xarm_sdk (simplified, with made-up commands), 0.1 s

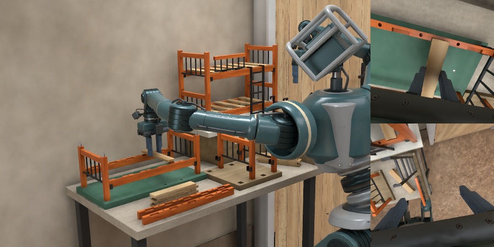R 389 -288 1104, -1 0 -100, 0 -100 0, 110. L 554 369 888, 0 -1 -100, 1 -100 1, 29. Base. Camera -917 1322 1406, 78 -58 -23, -61 -79 -4
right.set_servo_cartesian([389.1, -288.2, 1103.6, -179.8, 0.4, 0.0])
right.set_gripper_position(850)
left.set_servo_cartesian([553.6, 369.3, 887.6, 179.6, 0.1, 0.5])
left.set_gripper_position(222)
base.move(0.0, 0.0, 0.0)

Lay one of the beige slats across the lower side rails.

left.set_servo_cartesian([552.8, 368.6, 880.6, 179.6, 0.1, 0.5])
left.set_gripper_position(140)
